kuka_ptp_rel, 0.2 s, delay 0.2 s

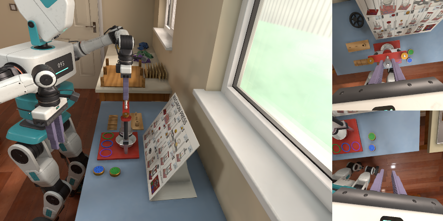R joints 105 79 -85 123 -76 106 41, 340 -350 267, 0 0 -100, 8 -100 0, 29. L joints 115 10 -97 75 -65 94 85, 471 9 318, -1 0 -100, 34 -94 0, 29. Torso joints 374. Base. Camera 798 -891 786, -11 86 -49, 98 18 9

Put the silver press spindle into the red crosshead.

L: PTP_REL {A1 -1.71, A2 0.36, A3 2.63, A4 0.66, A5 -2.43, A6 1.36, A7 -23.97}
L: GRIP(25.1)
